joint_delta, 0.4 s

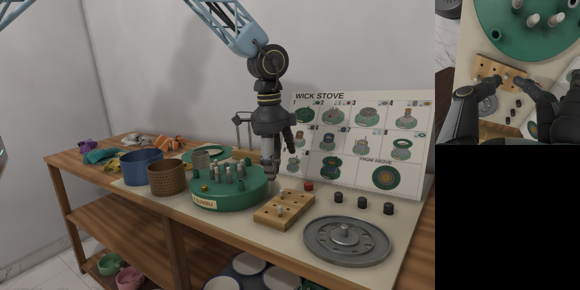R joints 3 47 -11 94 12 41 -55, 768 -127 123, -1 0 -100, 82 57 0, 22, tips 0 -23 176, 30 124 157, 0 22 178, -30 124 157. Torso joints 598. Camera 294 -674 419, 47 83 -28, 85 -52 -12

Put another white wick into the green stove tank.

R514535503475503488489499t500500500i500500500m500500500r500500500
